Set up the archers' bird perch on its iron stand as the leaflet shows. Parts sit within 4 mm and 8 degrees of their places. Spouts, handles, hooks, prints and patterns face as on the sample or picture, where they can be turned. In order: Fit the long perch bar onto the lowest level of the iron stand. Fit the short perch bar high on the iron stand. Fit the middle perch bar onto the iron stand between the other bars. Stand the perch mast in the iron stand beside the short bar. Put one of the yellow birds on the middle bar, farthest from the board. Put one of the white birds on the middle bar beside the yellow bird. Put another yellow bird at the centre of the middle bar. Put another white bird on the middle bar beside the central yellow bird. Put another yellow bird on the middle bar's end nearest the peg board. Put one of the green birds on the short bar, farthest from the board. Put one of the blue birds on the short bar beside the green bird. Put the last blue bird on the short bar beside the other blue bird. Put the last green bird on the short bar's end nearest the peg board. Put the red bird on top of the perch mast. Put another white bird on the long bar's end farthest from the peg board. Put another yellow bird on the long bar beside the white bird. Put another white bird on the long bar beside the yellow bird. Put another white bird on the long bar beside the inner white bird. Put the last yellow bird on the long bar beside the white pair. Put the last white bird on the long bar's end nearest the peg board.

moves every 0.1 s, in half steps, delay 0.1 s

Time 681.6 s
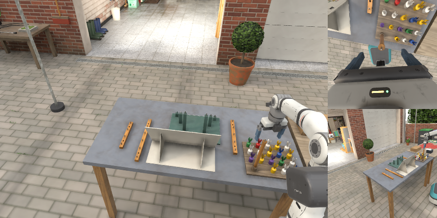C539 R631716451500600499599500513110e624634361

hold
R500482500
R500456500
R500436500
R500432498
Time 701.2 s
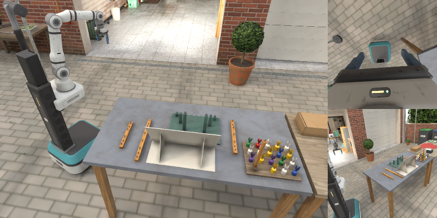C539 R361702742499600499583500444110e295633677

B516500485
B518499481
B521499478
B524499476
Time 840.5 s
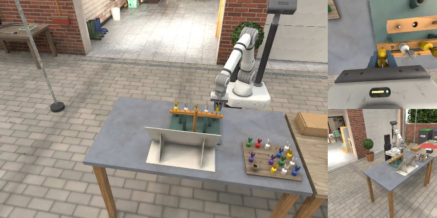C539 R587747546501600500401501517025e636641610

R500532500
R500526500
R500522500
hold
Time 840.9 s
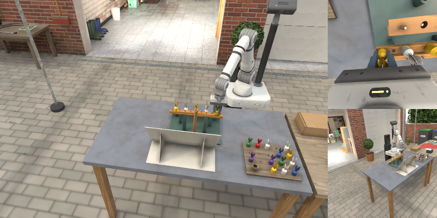C539 R587753546501600500401501517025e635642607

R500504500
hold
hold
R500502500500498500517
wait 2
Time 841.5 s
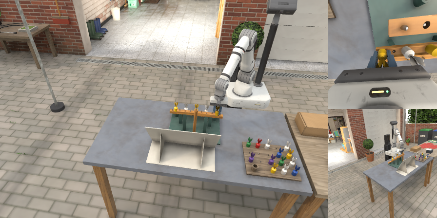C539 R587753546501600500401501516025e635642607

hold
hold
hold
R500498500
R500494500500502500500
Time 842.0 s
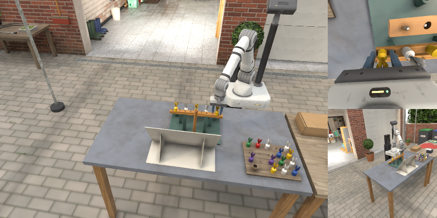C539 R587754546501600500401501516042e635642607

R500482500
R502464500
R500436500498500500500
R500410502
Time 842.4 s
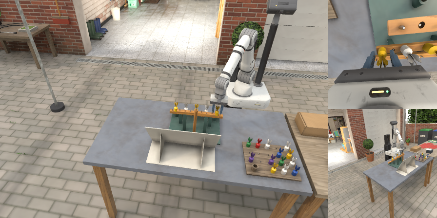C539 R587745546501600499401501517042e637640610

R504394498
R514392488
R533418467
R556462444
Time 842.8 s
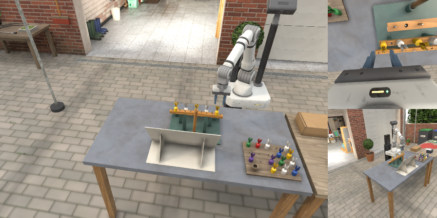C539 R591726542500600499401501517042e642637615

R572508430
R576536426502498500500
R574550430
R572554432
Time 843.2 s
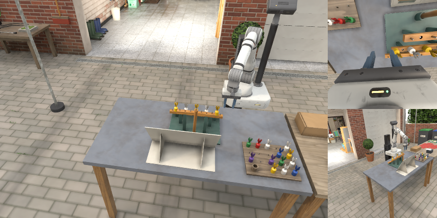C539 R606733527500600501401500516042e644640607

R570556430
R570554430
R572554430
R572554432
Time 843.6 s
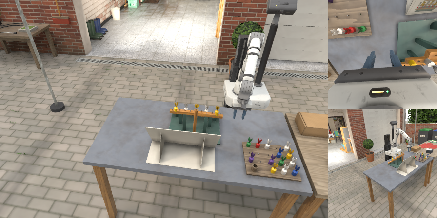C539 R618743515500600501401500516042e646645595

R570556432
R568556434500498498500
R558556444
R541554461
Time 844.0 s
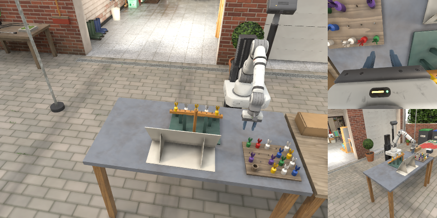C539 R633755501500600501401500515042e649652583

R521544479
R508528492
R502514498
hold
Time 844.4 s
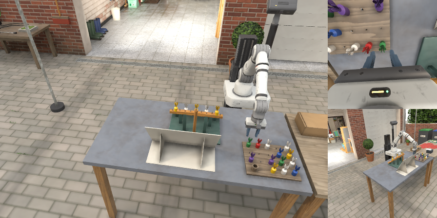C539 R634761499501600501401501516042e649655579

hold
hold
R500528502
R500558502
R500584500
